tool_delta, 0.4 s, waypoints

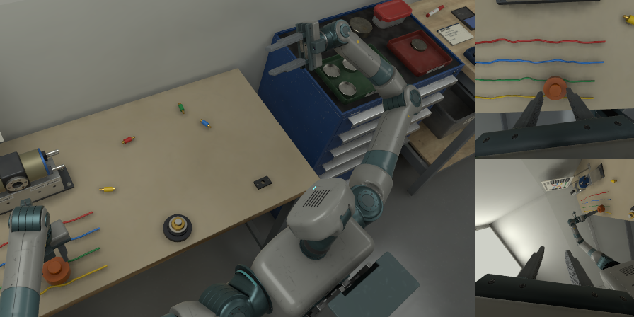R 222 833 888, -78 -7 -62, 30 83 -47, 54. L -321 1234 442, 0 100 0, 80 0 60, 60. Camera 1316, 13 82 56, 99 -15 0

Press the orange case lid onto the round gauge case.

R500500500500500500500 L500502501
